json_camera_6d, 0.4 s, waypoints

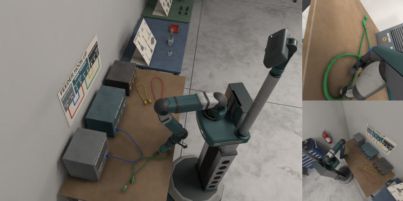R 78 370 1775, -24 41 88, -80 43 -42, 21, tips 15 22 125, 16 72 125, 6 44 74. Base. Camera 2438, 4 -66 -75
{"arm": {"position": [0.078, 0.370, 1.775], "rotation": [0.549, 0.803, -0.230, -0.801, 0.428, -0.418], "gripper": 0.021, "thumb": [0.015, 0.022, 0.125], "index": [0.016, 0.072, 0.125], "middle": [0.006, 0.044, 0.074]}, "base": [0.000, 0.000, 0.000]}

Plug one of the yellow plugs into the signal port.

{"arm": {"position": [0.090, 0.332, 1.809], "rotation": [0.422, 0.861, -0.284, -0.886, 0.325, -0.332], "gripper": 0.021, "thumb": [0.015, 0.022, 0.124], "index": [0.015, 0.071, 0.125], "middle": [0.006, 0.044, 0.074]}, "base": [0.000, 0.000, 0.000]}
